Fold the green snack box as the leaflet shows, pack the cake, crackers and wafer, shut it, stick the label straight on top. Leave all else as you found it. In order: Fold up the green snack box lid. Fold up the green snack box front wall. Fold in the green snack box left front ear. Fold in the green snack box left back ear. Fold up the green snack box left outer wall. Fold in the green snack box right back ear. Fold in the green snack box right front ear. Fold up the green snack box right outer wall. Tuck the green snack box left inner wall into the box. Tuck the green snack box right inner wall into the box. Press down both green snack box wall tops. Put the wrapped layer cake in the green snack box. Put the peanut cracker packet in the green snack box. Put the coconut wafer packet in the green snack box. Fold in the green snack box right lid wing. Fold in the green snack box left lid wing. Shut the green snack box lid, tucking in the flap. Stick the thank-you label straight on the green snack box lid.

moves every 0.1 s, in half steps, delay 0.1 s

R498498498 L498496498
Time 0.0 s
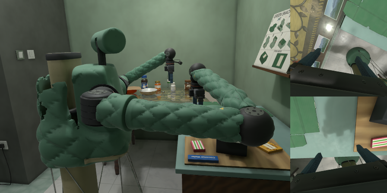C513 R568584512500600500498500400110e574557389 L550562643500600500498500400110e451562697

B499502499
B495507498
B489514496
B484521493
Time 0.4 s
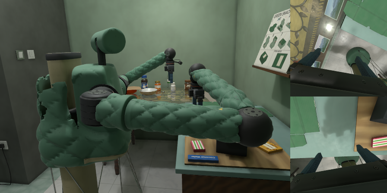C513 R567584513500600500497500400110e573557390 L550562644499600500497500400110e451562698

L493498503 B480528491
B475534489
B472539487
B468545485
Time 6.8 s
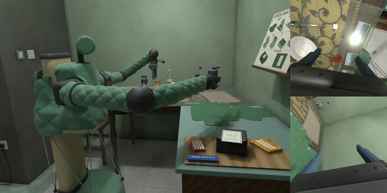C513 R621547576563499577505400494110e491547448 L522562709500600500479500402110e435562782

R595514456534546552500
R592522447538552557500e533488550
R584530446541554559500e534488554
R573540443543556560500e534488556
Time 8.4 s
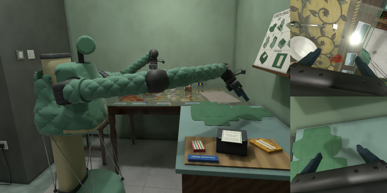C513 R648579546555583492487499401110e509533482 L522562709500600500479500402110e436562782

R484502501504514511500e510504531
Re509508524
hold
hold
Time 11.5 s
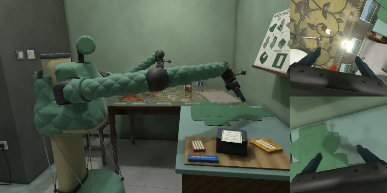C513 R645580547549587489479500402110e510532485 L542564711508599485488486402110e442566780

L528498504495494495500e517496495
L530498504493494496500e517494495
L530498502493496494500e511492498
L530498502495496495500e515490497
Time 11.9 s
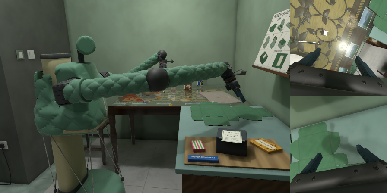C513 R645580547549587489479500402110e510532485 L549565712511597480491481402110e445568779

L532496502495494495500e519490496
L532496502495494495500e513490498
L532496504495494495500e515486497
L532496504495494495500e515488497
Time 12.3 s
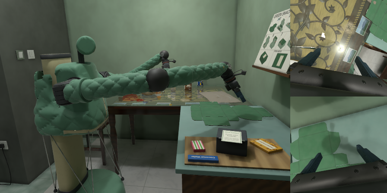C513 R645580547549587489479500402110e510532485 L557565713515596477495478403110e448568778

L532496504495496495500e515488497
L531496506495496495500e515486497
L531494506495494495500e515486497
L529496506495494495500e517488495
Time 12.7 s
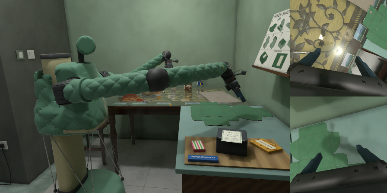C513 R645580547549587489479500402110e510532485 L565565714519595474498474404110e451568777

L529494506495494493500e513492497
L529496506497494493500e517490495
L531494506497494495500e517492495
L529492508497494495500e522500492
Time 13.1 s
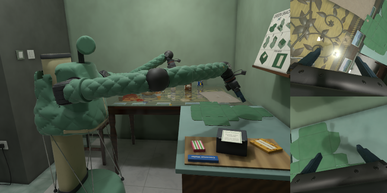C513 R645580547549587489479500402110e510532485 L573564716524593472501471404110e454565777

L529492510497494493500e520508492
L529494508497494493500e520512492
L529494510497496495500e527512489
L529492510497496495500e527512489
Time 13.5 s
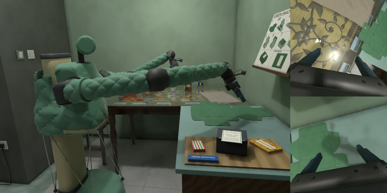C513 R645580547549587489479500402110e510531485 L580563718528591471504469405110e456562776

L527492509497494493500e522512490
L525490509497494493500e522512490
L525490509499494496500e527508489
L525490509499494496500e529512488
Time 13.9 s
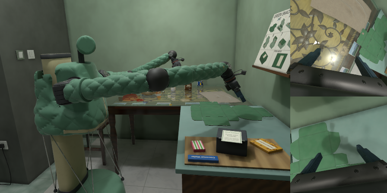C513 R645580547549587489479500402110e510531484 L587562720533590470506466406110e458561776

L525490509499496494500e522512490
L522492511499496496500e522508490
L520490510499494496500e522508490
L520488510499494496500e522506490
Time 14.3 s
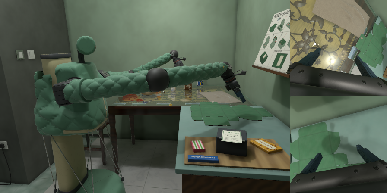C513 R645580547549587489479500402110e510531484 L593561723537588471509465407110e461560774

L518490512499496496500e520502492
L516490509499496496500e522504490
L516490509499496496500e522506490
L514490509501496496500e516504493
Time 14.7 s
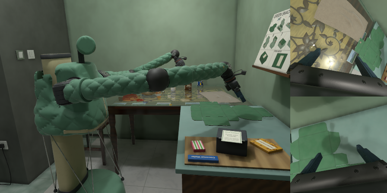C513 R645580547549587489479500402110e510532484 L597560725540587471511464407110e462559774

L513490509501496496500e516504493
L513490509501496496500e518508491
L511492508e518508491
L509492508498498498500e516504493
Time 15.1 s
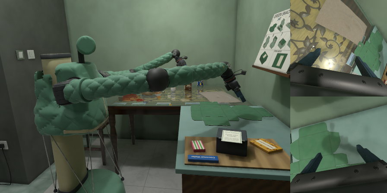C513 R645580547549587489479500402110e510531484 L601559727543586472513464408110e463557774

L509490506499498496500e516504493
L507492506e516504493
L505494505500498498500
L504492503
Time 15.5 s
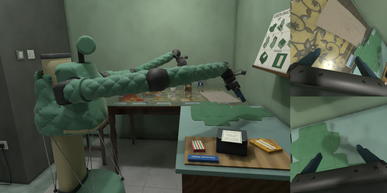C513 R645580547549587489479500402110e510531484 L603558729545585472513463408110e464556773

L504494503500498498500
L502494502
L500494500
hold
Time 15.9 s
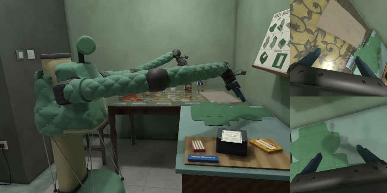C513 R645580547549587489479500402110e510531484 L604557730545585473514463408110e464556773

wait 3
L496494499
L494492499
hold
hold
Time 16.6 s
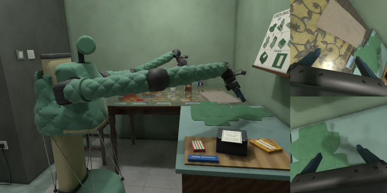C513 R645580547549587489479500402110e510531484 L604557730545585473514463408110e464556773

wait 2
L501498494
L507504487e522504490
L515512478498502502500
L522518470
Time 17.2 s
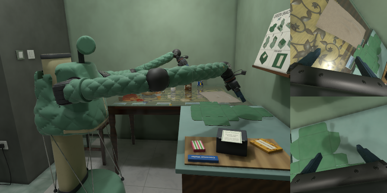C513 R645580547549587489479500402110e510531484 L605558728545585473514463408110e466556772

L533530458500504502500e548522475
L539534447500504502500e555518470
L546536436498506502500e564518464
L550540426500506502500e570514459
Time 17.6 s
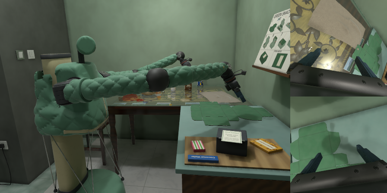C513 R645580547549587489479500402110e510532484 L612564720543585471512462408110e473558769

L554540415500508500500e577512452
L556540403502508500500e583510445
L558540395504508501500e584508439
L557536389504510499500e587500434
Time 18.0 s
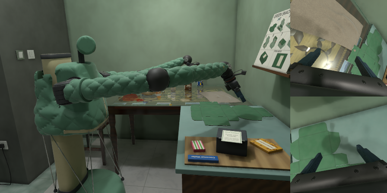C513 R645580547549587489479500402110e510531484 L624574702540586468507462408110e487560761

L556532385507512497500e586492430
L554526382509510498500e587484424
L553520378509510496500e586484417
L549514381511510494500e580478416
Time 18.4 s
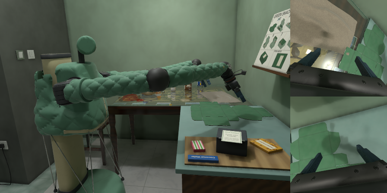C513 R645580547549587489479500402110e510531484 L638583677538587469500467406110e503557747

Re510510522 L543508388513510495500e574466415
Re510516522 L540502394514510493500e571464412
L538494404514510493500e562462415
L532490413516508493500e553460419
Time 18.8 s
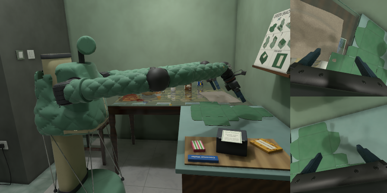C513 R645580547549587489479500402110e510531484 L648586652539588474491476403110e518549731

L528486420516508491500e549462420
L526482430514506491500e545462421
L524482440514506491500e540468424
L521476449512506490500e532468435
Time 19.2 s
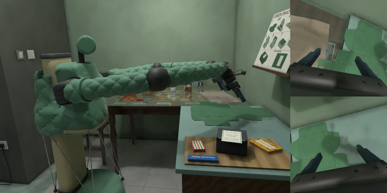C513 R645580547549587489479500402110e510531484 L656584635543589482484488402110e527539717

L517478458510504492500e526474442
L513482468509502494500e523480446
L509482475507502495500e520486453
L506486483505502495500
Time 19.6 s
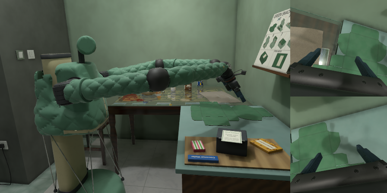C513 R645580547549587489479500402110e510531484 L661580625548587488480498402110e531529706

L502490490
hold
hold
R498502498500500500460 L496502497500500500460
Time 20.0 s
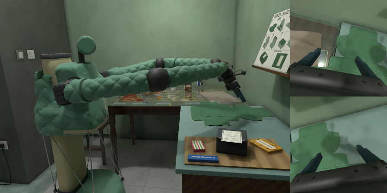C513 R645580547549587489479500402110e510531484 L661579623549587489479500402110e531528705

R502530498500500500460 L501530494502500500460
R509562498500500500460 L507562493502500500460
R513578498500500500460 L512580492500500500460e521546467
R513580498500500498460 L511582494500500500460e521546466
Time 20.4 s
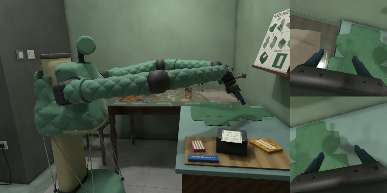C513 R647589546549587489479500402074e512538486 L663589623549587490479500402068e533534703

R508574500500500498460 L509574494500500498460e521550466
R506568499500500500460 L507568493500500498461e519548465
R504538499500500500474 L503540496
R498510498
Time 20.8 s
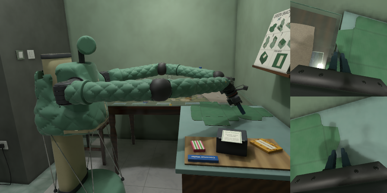C513 R650604547549587489479500402005e513544488 L665605621549587490479500402000e535539701

L496494499
R496494499
L498496498
hold
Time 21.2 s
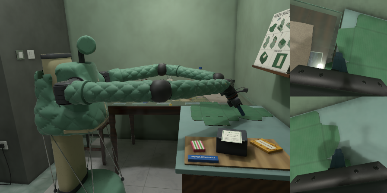C513 R650606547549587489479500402000e513545488 L665606622549587490479500402000e535540700

R496496499 L500498498
hold
hold
hold
